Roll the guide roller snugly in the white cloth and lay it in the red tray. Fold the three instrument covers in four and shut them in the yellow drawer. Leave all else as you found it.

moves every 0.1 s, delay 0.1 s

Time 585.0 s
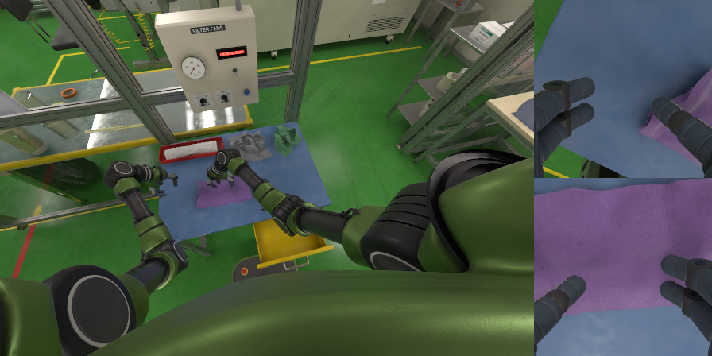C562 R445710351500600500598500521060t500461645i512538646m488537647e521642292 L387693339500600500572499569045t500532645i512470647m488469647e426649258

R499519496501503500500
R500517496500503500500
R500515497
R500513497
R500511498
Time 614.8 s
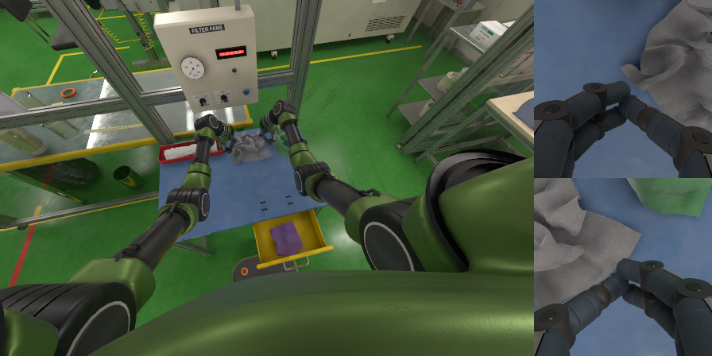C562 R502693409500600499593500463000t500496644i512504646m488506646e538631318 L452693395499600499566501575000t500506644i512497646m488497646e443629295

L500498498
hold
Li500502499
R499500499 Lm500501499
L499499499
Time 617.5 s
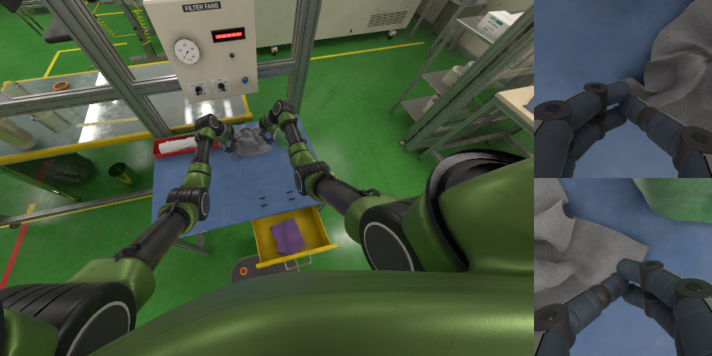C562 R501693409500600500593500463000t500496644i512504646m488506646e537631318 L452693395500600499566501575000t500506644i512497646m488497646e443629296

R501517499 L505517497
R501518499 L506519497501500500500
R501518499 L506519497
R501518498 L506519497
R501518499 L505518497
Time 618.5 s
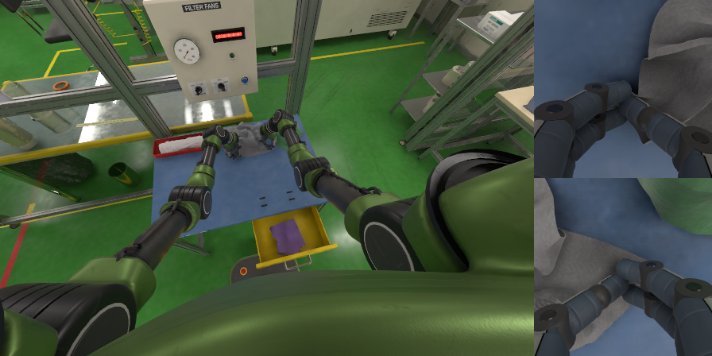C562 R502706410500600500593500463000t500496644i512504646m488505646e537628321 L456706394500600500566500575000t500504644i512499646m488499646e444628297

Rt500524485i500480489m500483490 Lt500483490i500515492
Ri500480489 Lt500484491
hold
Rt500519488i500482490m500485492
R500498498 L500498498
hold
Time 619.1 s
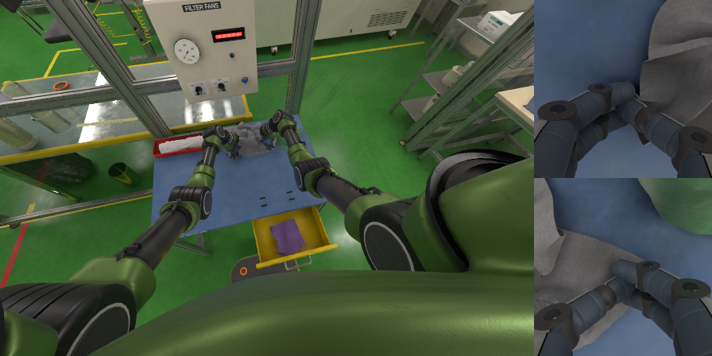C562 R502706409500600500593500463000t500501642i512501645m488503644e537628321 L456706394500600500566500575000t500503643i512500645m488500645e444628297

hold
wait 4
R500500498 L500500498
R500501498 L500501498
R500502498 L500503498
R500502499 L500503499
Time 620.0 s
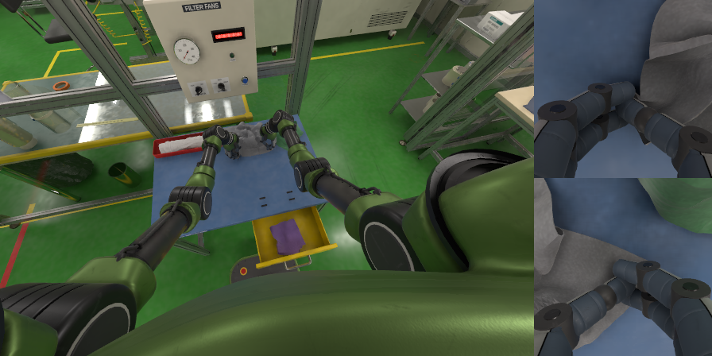C562 R502707409500600500593500463000t500501642i512501645m488503644e537629321 L456706394500600500566500575000t500503643i512500645m488500645e444629297

R500502499 L500502499
R500502499 L500502499
R500503498 L500502498
L500503498500499499500
hold
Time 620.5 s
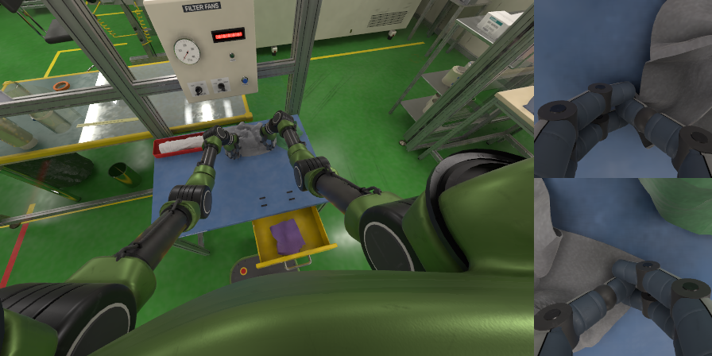C562 R502707410500600500593500463000t500501642i512500645m488503644e537628322 L456707395500600500566500575000t500503643i512501645m488500645e444628298

hold
L500502498500500500500i500513493
hold
hold
hold
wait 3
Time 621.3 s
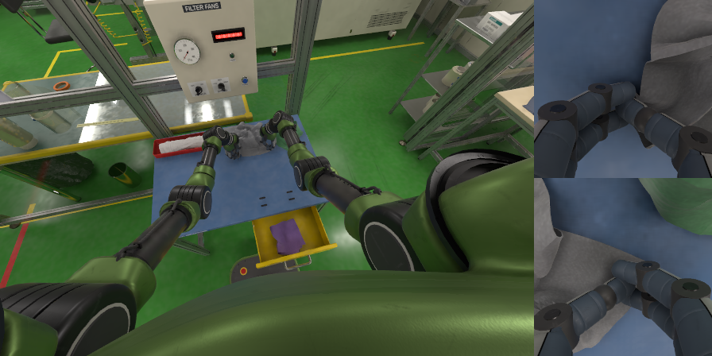C562 R502707410500600500593500463000t500501642i512500645m488503644e537628322 L456707395500600501566499575000t500503643i512501645m488500645e444628298

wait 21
R502502492 L499502493
R504502484 L497502485
R505502476 L495502477499500500500
R506502471 L494502472
R506502469 L494502471m500512494
R506502470 L494502471
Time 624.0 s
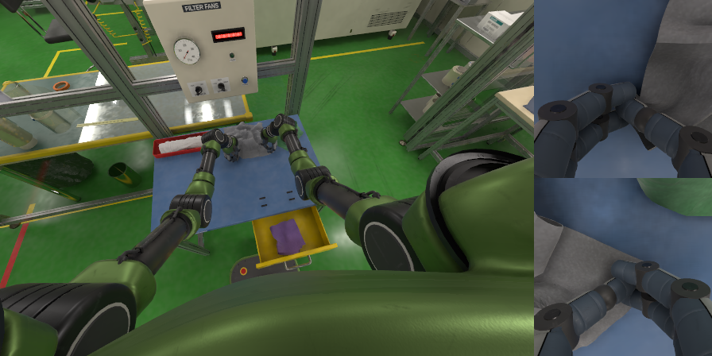C562 R503707403500600500593500463000t500501642i512500645m488503644e539636312 L455707388500600501566500575000t500503643i512501645m488500645e444636288

R506502471 L494502472
R505502471 L493503472
R504502471 L493503472499500500500
R503502470499499500500 L492503472
R501503470 L491503472
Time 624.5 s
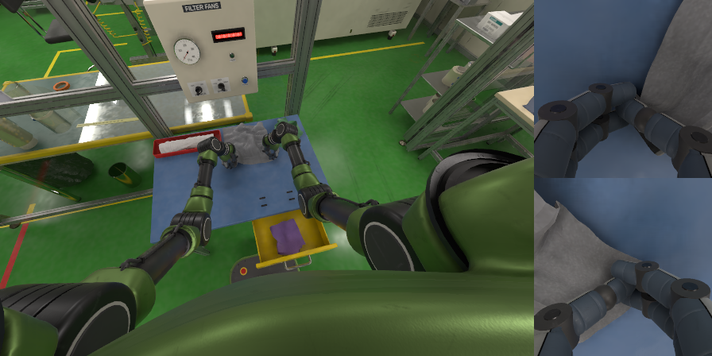C562 R505707392500600500593500463000t500501642i512500644m488503644e542644300 L452707378500600501566500575000t500503643i512501645m488501645e443643277

R500503470 L491503472
R499502470 L490503472
R499502470 L490502472
R499502470 L490503472
R499503471 L490503472
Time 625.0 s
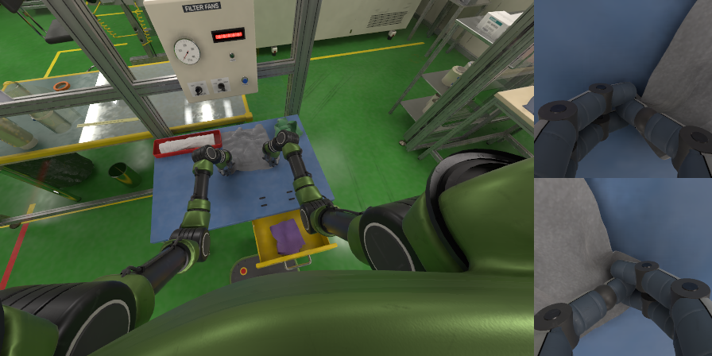C562 R505707380500600500593500464000t500501642i512500644m488503644e543649289 L448707366500600500566500575000t500503643i512501645m488501645e442648267

R499503477 L493503477
R499503485
L498503493
hold
hold
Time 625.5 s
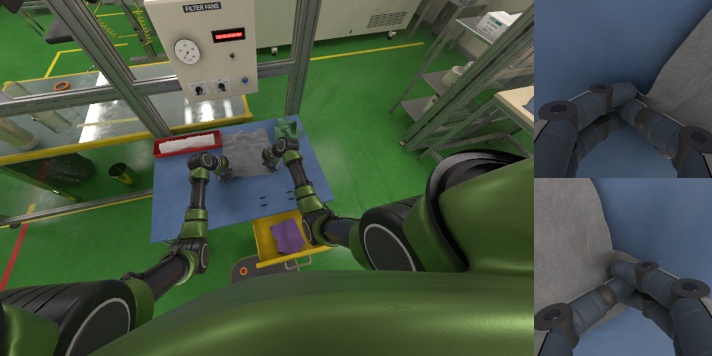C562 R505707375500600500593500464000t500501642i512500644m488503644e544650285 L447707362500600500566500575000t500503643i512501645m488501645e442650262

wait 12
R500502497 L499502497
R502502489 L499502489
R504502478 L499502479
R505502470 L500502470
R506502465 L500502466499500500500
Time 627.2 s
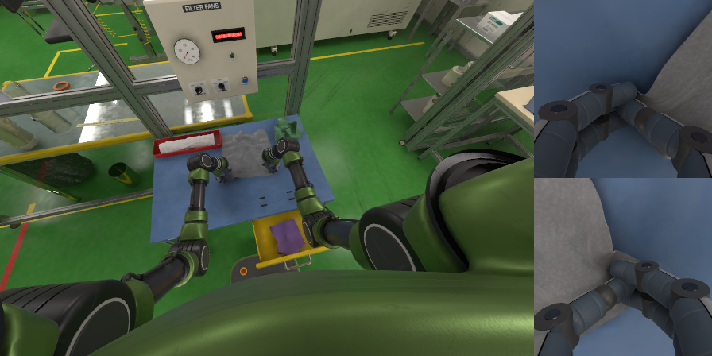C562 R506707369500600500593500464000t500501642i512499644m488503644e546652279 L446707356500600500566500575000t500503643i512501645m488501645e442651257

R505502465 L500502466
R504502466 L499502468
R501502469 L495502470
R497502471 L491502472
R490502475 L485502475
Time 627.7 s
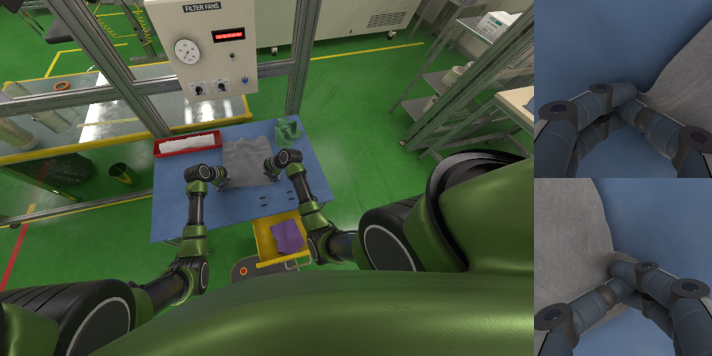C562 R507707358500600500593500464000t500501642i512499644m488503644e548654268 L446707346500600500566500575000t500503643i512501645m488501645e443653245

R483502478 L480503479
R478502481 L475502482
R474502483500501499500 L472502484
R472502485 L470502485
R470502486 L469502486
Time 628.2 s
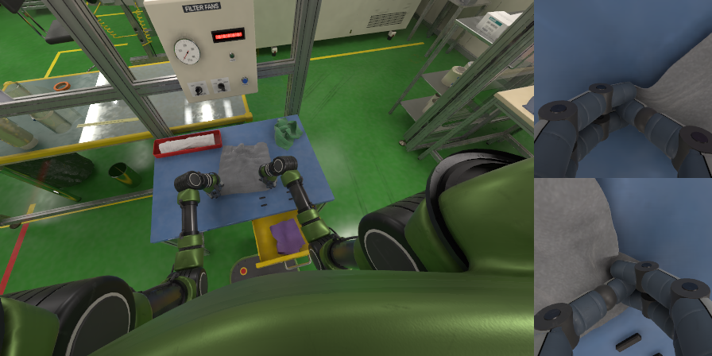C562 R498707350501600500593500463000t500501642i512499644m488503644e549654264 L436707338500600500566500575000t500503643i512501645m488501645e442654240

R470502487 L469502487
R469502487 L468502488
R469502488 L468502488
R469502488 L469502488
R471502486 L471502486
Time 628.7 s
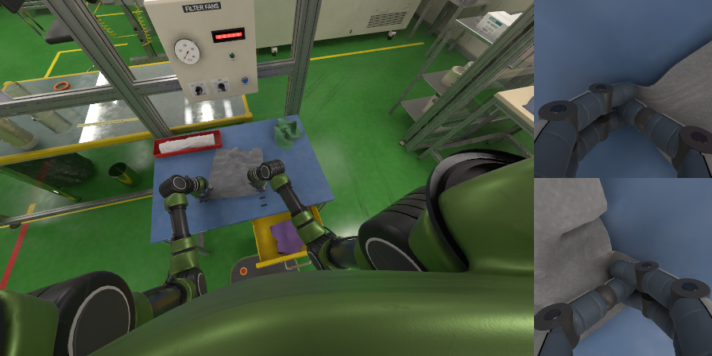C562 R487707346501600500593499463000t500501642i512500644m488503644e547654265 L424707334500600500566500575000t500503643i512501645m488501645e442654239

R475502483 L474502483499500501500
R480502479 L480502479
R486502476 L485502475
R492502480 L492502480
L496502487
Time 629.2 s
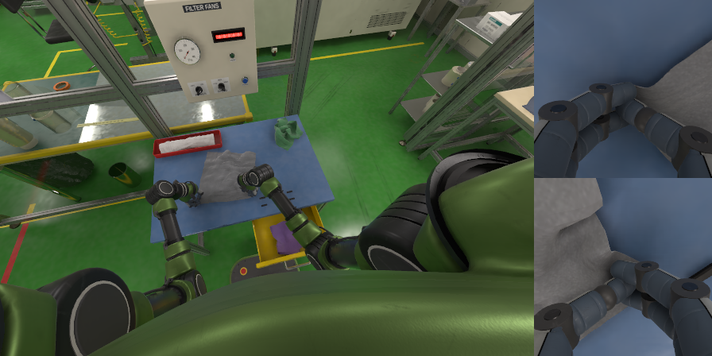C562 R478707338501600500593500463000t500501642i512499644m488503644e548654264 L415707326500600499566501575000t500503643i512501645m488501645e443654236

R499502494
hold
hold
hold
hold
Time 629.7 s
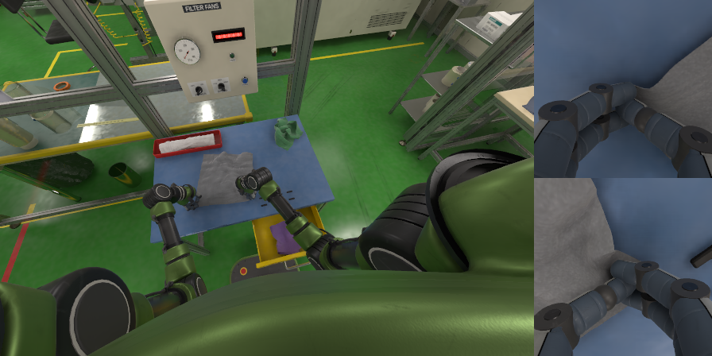C562 R477707337500600500593500463000t500501642i512499644m488503644e548654263 L414707325500600499566501575000t500503643i512501645m488501645e443654235

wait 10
R500493501499499500500 L500494500
R500485503 L500486504
R500478511499499501500 L500479511
R500477517500499501500 L500477519501500500500
R500480527500498501500 L500479529
R499481535500498500500 L500481538
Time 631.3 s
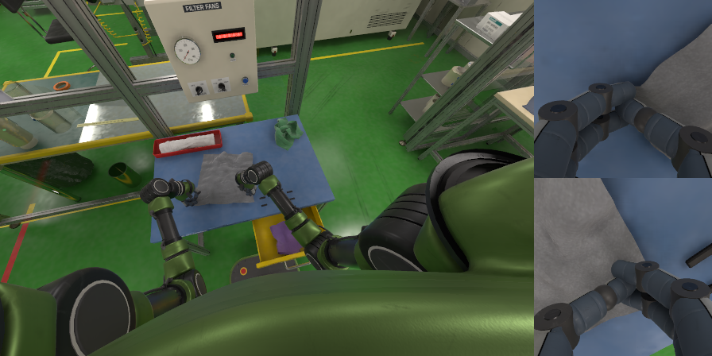C562 R477700342500600499594500465000t500501642i512500645m488503644e545654267 L414700330500600500566501575000t500503643i512501645m488500645e441654240

R499484542500497500500 L500483545t500491496i500506496m500507496
R498486545500497500500t500510494i500491495m500492496 L500485550t500497499i500501499m500501499
R498489545500497500500t500505497i500496497m500497498 L501488552t500503501i500497501m500497501
R499491545500497500500t500499500i500500499m500501500 L502491552
R500494544500497500500t500496501i500502501m500503501 L503495552i500498500
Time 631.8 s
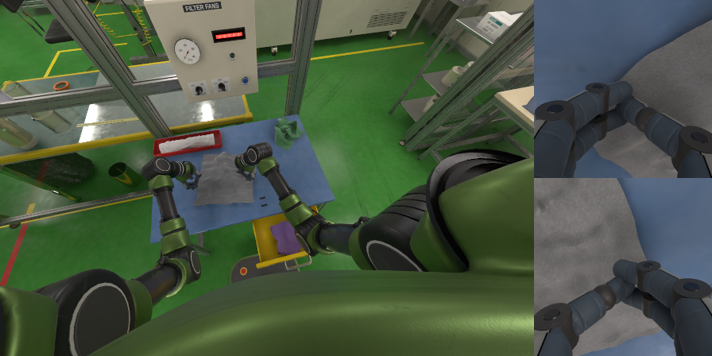C562 R476695360500600499595500469000t500500643i512502645m488505645e538650281 L415695350500600499566501575000t500505643i512498646m488498646e435650257

R500497544501497500500 L503497552m500499500
R500500543t500497501 L503500553
R500502542501498500500 L503501553t500502500
R501502542500497500500i500501500 L504502553
R501502542t500497500i500502500 L504502553
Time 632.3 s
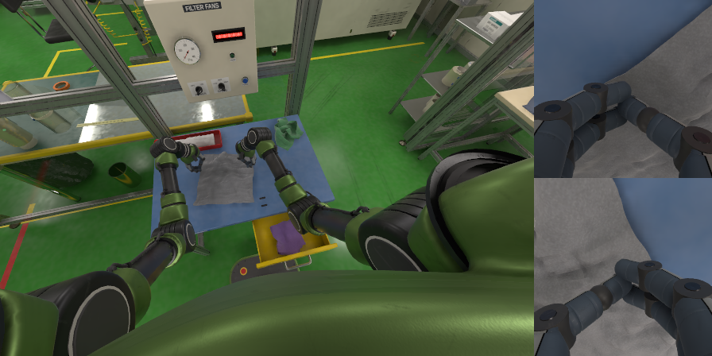C562 R476695378500600499596500472000t500498643i512503646m488506645e532644296 L416695372500600499566501575000t500505643i512498646m488498646e430642277

R501502542500497500500 L504502553
R501502540 L503501550
R501501528501498500500 L503500535
Ri500503501 L502499518
Rt500497501
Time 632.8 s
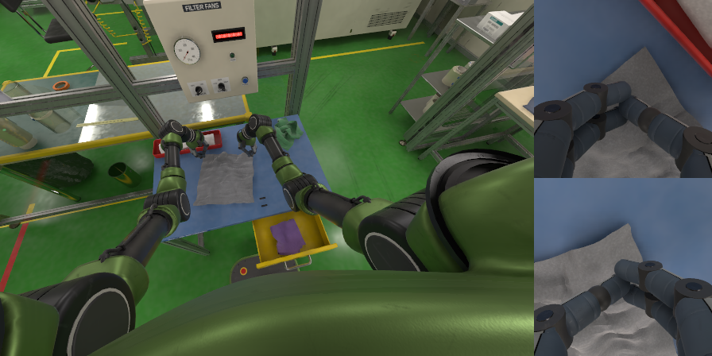C562 R477696392500600499597499476000t500497642i512502645m488506646e529636308 L417696390500600499566501575000t500506643i512497646m488498645e428629294

R500498498
hold
hold
R501507501m500499500 L501506501
R501513503t500503499i500498499m500496499 L502513504
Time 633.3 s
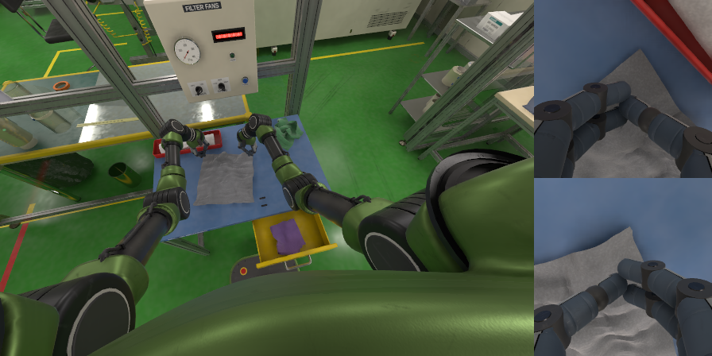C562 R476696392500600499597500476000t500494643i512505646m488506646e529636309 L417696391500600500566500575000t500506643i512497646m488498645e428629294

R502518503t500513493i500490495m500489495 L504518505
R502519503501500501500t500521487i500483491m500483491 L504519505
R502520503t500517489i500486492m500486492 L504519505501500499500
R502519503t500509495i500492496m500492496 L503518505
R501513502t500501499i500498499m500498499 L503513503
